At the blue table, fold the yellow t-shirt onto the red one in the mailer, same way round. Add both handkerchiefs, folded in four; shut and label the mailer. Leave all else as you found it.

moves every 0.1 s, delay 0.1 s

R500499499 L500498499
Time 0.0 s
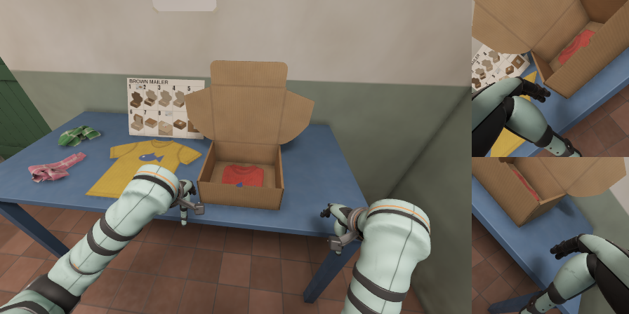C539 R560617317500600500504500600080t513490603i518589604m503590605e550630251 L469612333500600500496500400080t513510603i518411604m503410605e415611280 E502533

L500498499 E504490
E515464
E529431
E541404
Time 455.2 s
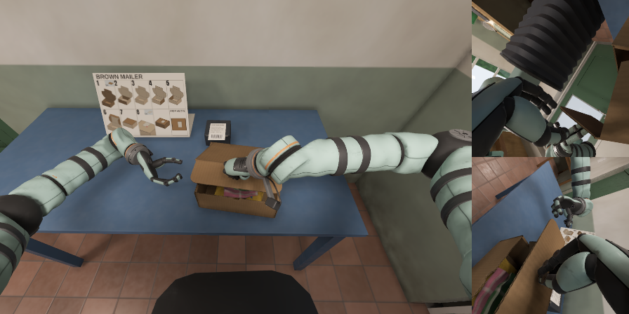C550 R502614327507593536404497527000t511534603i518541605m503541605e595570306 L460617334600495507492478597032t513483605i518438606m503439605e397591286 E498549

L502497498483498503500
L502497498483498503500
L502497498483498503500
L502498498483498503500
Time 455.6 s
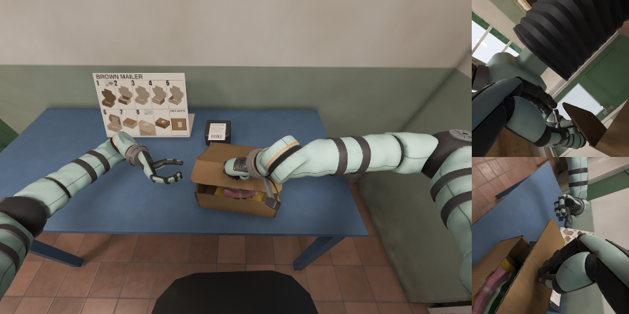C550 R502614327507593536404497527000t511534603i518541605m503541605e595570306 L460616334599502511489505599032t513483605i518438606m503439605e398593286 E498549

L502498498483498503500
Ri500498499 L502497498483498503500
L502497498483498503500
L502497498484498503500
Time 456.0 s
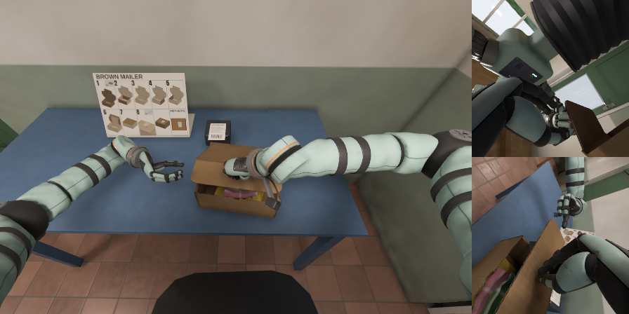C550 R502614327507593536404497527000t511534603i518541605m503541605e595570306 L461616334599510512485531594032t513483605i518438606m503439605e398594285 E498549

L502497498484498503500
L503498498483498504500
Rt502504500i499498500 L503498498484498504500
L502497499486498503500
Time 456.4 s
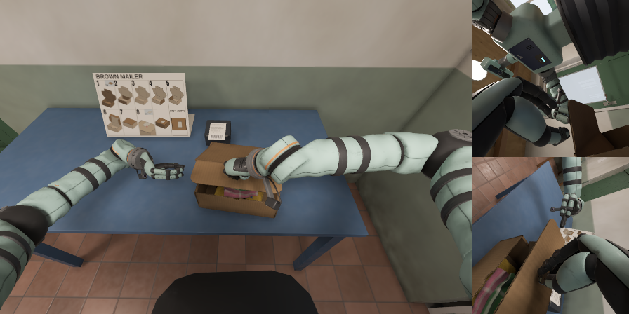C550 R502614327507593536404497527000t511534603i519541605m503541605e595570306 L461616333598518512480553582032t513483605i518438606m503439605e398596283 E498549

L501497499488499502500
L501498499491499502500
Rt502503499
Rt501502499i500499499
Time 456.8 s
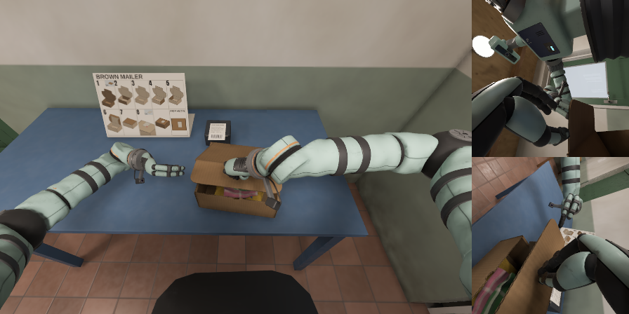C550 R502614327507593536404497527000t511535604i518541605m503541605e595570306 L462616333596524510476567571032t513483605i518438606m503439605e397597282 E498549

hold
Rt501503498
Rt501503499
L503499498499500500500
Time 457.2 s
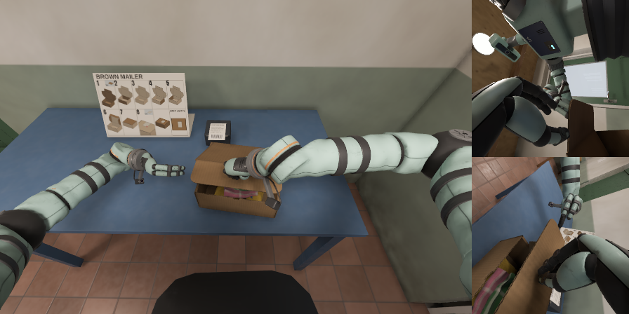C550 R502614327507593536404497527000t511535604i518541605m503541605e596570306 L462616333596525510476567570032t513483605i518438606m503439605e397597281 E498549

L506499498498500500500
L507500498498500500500
Ri499498500 L506500498
Rt502503499i499497499 L506499498499500501500
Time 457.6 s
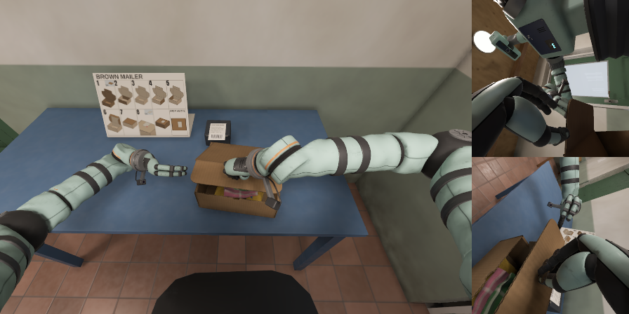C550 R502614327507593536404497527000t511535604i518542605m503541605e595570306 L464616333596525509476569569032t513483605i518438606m503439605e398598281 E498549

Ri499497499 L506499498e504505499
Rt501503499i500498499 L506499498e504505499
L506498498
L506498498
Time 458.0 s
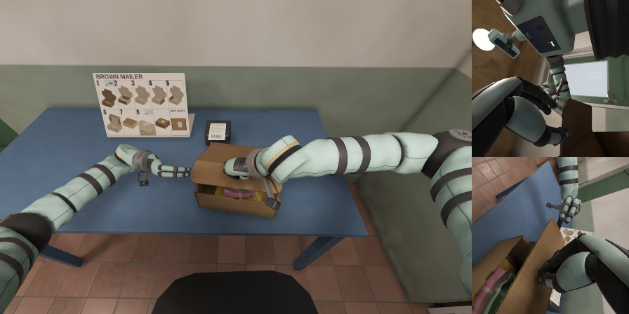C550 R502614327507593536404497527000t511534604i518541605m503541605e595570306 L466617333596526509475569568032t513483605i518438606m503439605e399599281 E498549

L506499498
L506499498
L506498498
L506498498
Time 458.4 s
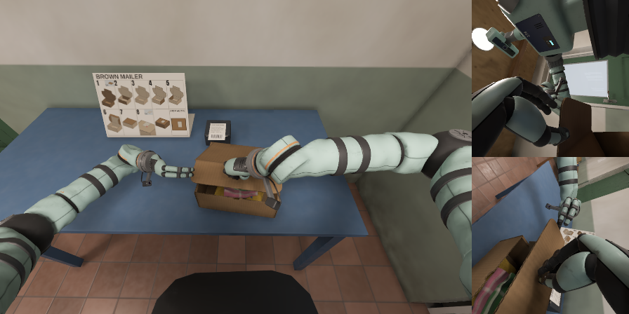C550 R502614327507593536404497527000t511535604i518541605m503541605e595570306 L468617332596526509475569568032t513483605i518438606m503439605e399600281 E498549

L506499498
L506499498
L506498498
L506498498
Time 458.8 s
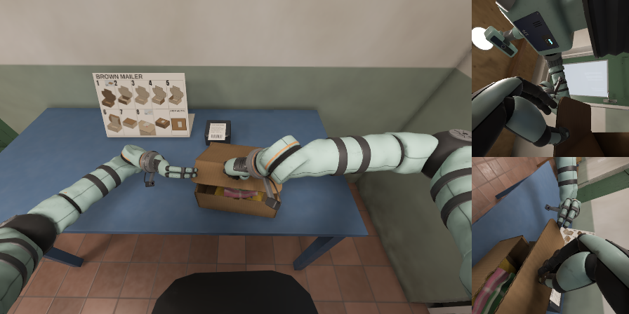C550 R502614327507593536404497527000t511535604i518541605m503541605e595570306 L471617332596526509475569568032t513483605i518438606m503439605e400600281 E498549

L506499498
L505499498502500499500
L504498497508500498500
L503498497513500498500
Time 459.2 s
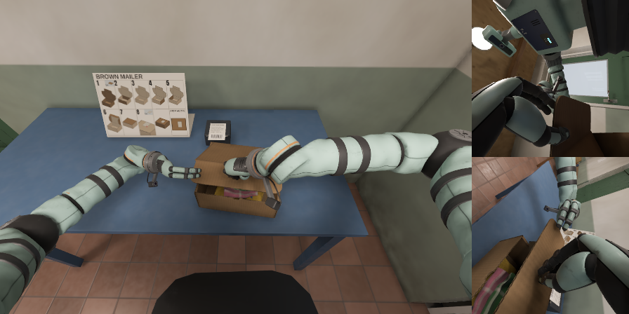C550 R502614327507593536404497527000t511535604i518541605m503541605e595570306 L473617332596525509476568569032t513483605i518438606m503439605e401601281 E498549

L501499498515500498500
L500499499515500498500
L500499499514500498500
R500498499 L501499498513500499500
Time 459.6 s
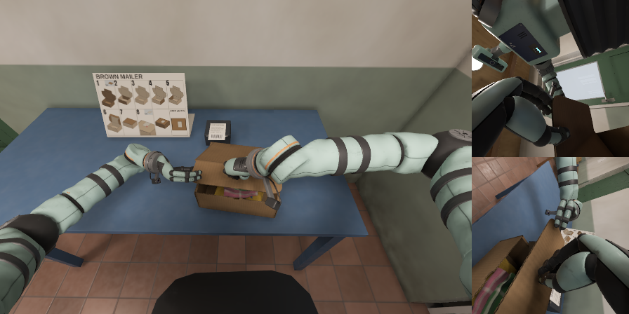C550 R502614327507593536404497527000t511535604i518541605m503541605e595570306 L474617331597519514478553582032t514483605i518438606m503439605e401601281 E498549

R498497499500498500500 L501499499511500499500t498500500
R497496498500496500500 L500500499509500499500
R498497497 L501500499510500498500t497500500
R500498497501499500500 L501501500513500498500
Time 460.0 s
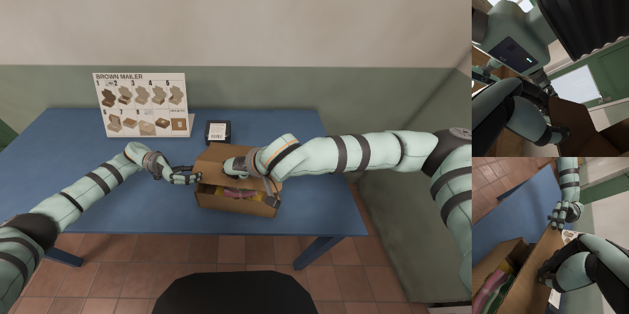C550 R501614327506593536403497524000t511535604i518541605m503541605e595569307 L474617331597514517479539590032t514483605i517438606m503439605e400600281 E498549

R500499496502500500500 L501502501516500498500
R500499496 L501502501517500498500t496499500
R500501496501500499500 L501502501518500498500t495499499
R500502496502500499500 L501501501519500498500t494499499
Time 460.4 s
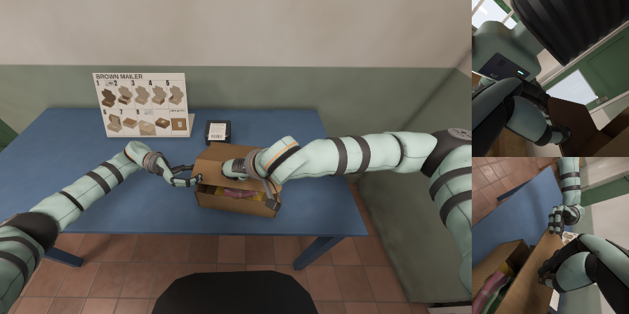C550 R501614326506592538403496523000t511535604i518541605m503541605e595569307 L474618332598506519480519596033t516484605i517438606m503439605e401600282 E498549

R500503497 L501501501518500498500t493499499i502501500
R501504498501500500500 L501502502516500498500t492499499i502502499
R501504498502500500500 L501502502514500499500t491498499
R500504499502500500500 L501501502513500499500t490498499
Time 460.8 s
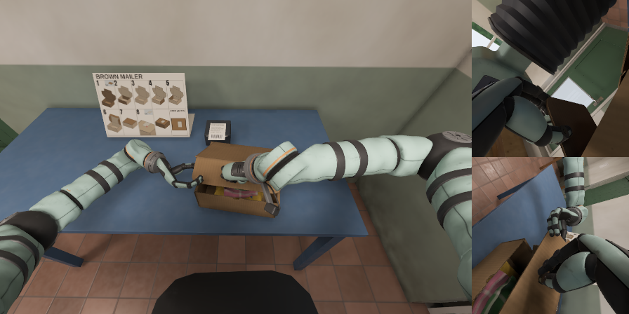C550 R501615325507591540403497523000t511535604i518541605m503541605e594571306 L474619333598497520480495598033t517483604i517438605m503439605e401599282 E498549

R500503500 L501501502511500499500t489498499i502502500
R501502500501500500500 L501501502510499499500t488498499i503502500
R501501500 L500500502509499500500t488498499
R501500500501500500500 L500500501507500500500t488499499i502503500
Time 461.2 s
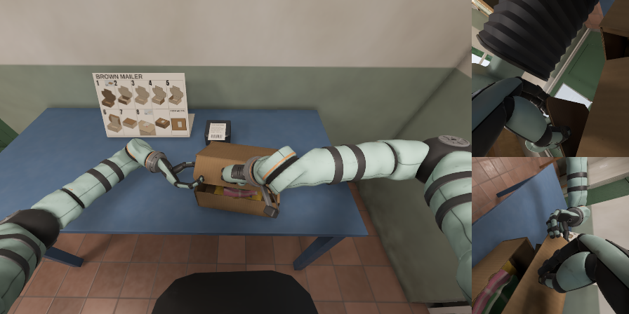C550 R501617325507591542403496523000t511535604i518541605m503541605e594573306 L474620335598492519480480596032t515483604i517437605m503439605e401599283 E498549

R500500500 Li502503500
L501498499t489499499
hold
Li501503500
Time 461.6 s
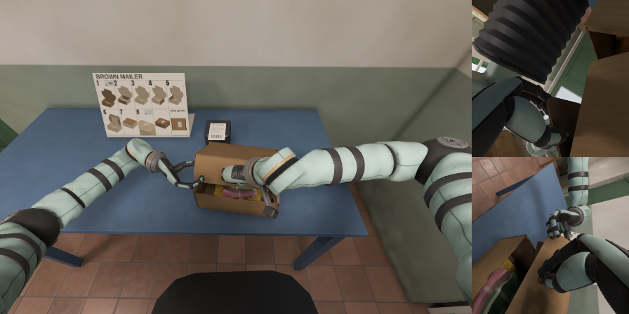C550 R501618326507590543403496523000t511535604i518541605m503541605e594574306 L474621335598491518480475595032t513483604i518438605m503439605e401599283 E498549

Lt490498499
hold
R501499499501500500500 L500499499503500500500
R501502499502500500500 L500500500506500500500
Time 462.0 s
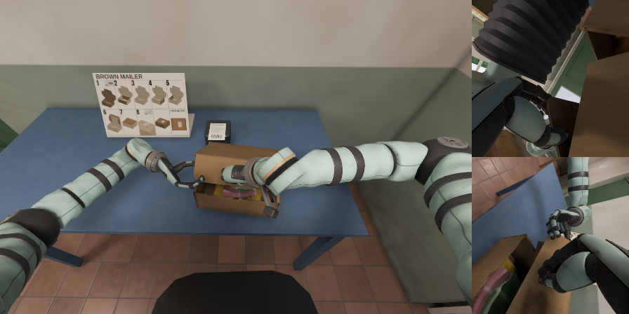C550 R501618326507590543403496523000t511535604i518541605m503541605e594574306 L474621335598490518480475595032t512483605i518438606m503439605e401599283 E498549

R501504499502500500500 L501500501507500500500
R500504500502500499500 L501501501507500500500
R500504501503500499500 L501501501507500500500t491498499
R501504501503500500500 L500501501507499499500
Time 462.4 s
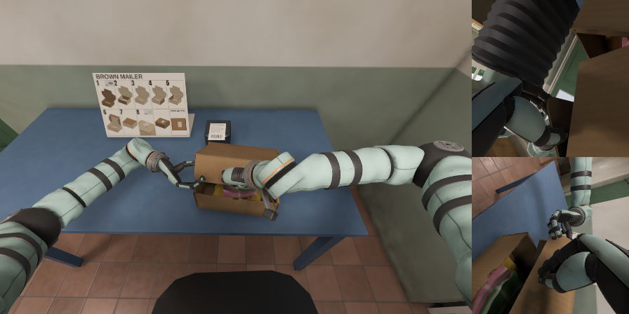C550 R501620326507589546403496523000t511535604i518541605m503541605e594576305 L474622336598488517480467592032t511483605i518438606m503439605e402599283 E498549

R502503501502500500500 L500501500508499499500t493498498
R501503501502500500500 L501501500508500500500
R501504501503500500500 L501501501507500500500
R501504502503500499500 L501501501507500499500t494499499i501503499
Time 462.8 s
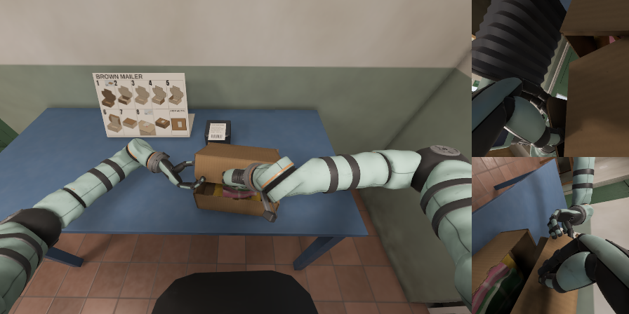C550 R501622328507587549403496523000t511535604i518541605m503541605e594578304 L475623337597485516479458588032t511483604i518438606m503439605e402599283 E498549

L501500501506500500500
hold
hold
R501499499 Lt495498500
L501498498499500500500i500503500
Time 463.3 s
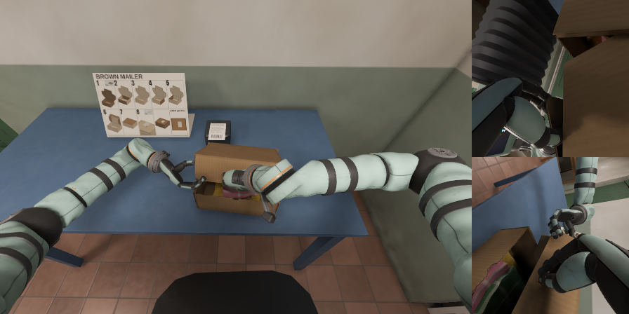C550 R501623328508586550403496523000t511535604i518541605m503541605e594579304 L475623337597483515479454586032t511483604i518439605m503439605e402599284 E498549

R501500500 L501497498496500501500
R501500501 L500496498493499502500
L500496498490499502500t496498500
R501500500 L500496497488500502500
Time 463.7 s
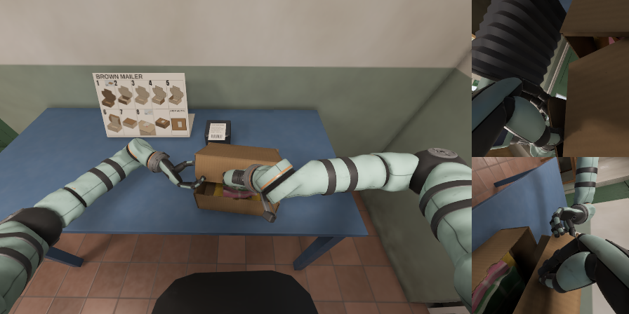C550 R502623329508586550403496523000t511535604i518541605m503540605e594579304 L474623337598486517479462590031t511483605i518439605m503439605e402599284 E498549

L498495497489500502500
L496496498492500501500t497500499i500501500
L495497499495500500500i500498500
L495498499496500501500t497501499
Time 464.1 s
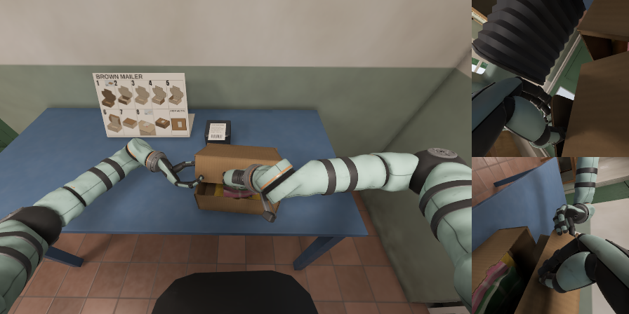C550 R501623329508586551403496523000t512534604i518541605m503540604e594579304 L473622337598491519479475595029t511482605i518441605m503439605e402599284 E498549

L495499498497500501500t498500499i500498500
R501500501 L495499498498500500500
L495499498498500500500t499499500
L495499499
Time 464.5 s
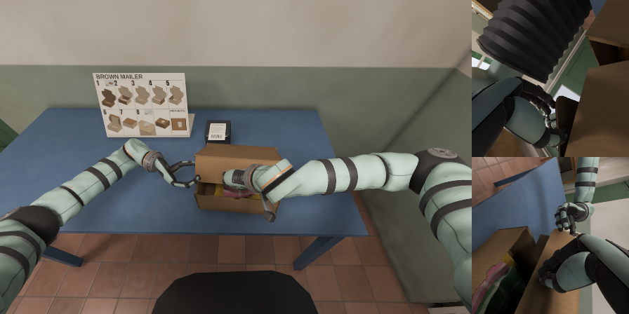C550 R502624329508586551403496523000t512534604i518541605m503539604e594579304 L471622337598493519480480596032t511484604i518439605m503439605e401598284 E498549

L494499499499500500500t500499500
L494499499499500500500t501499500
L495500499499500501500t502500500
L496500499498500501500
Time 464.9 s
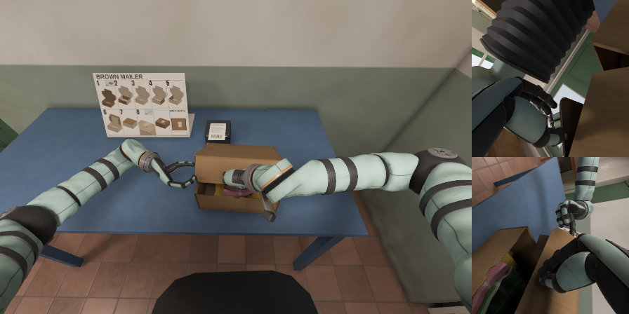C550 R502624329508586551403496523000t512534604i518541605m503539604e594579304 L468623337598493520480481596031t511483604i518439605m503439605e400597284 E498549

L495499499t502500500
L495499499499500500500
L495499499498500500500
L495499499
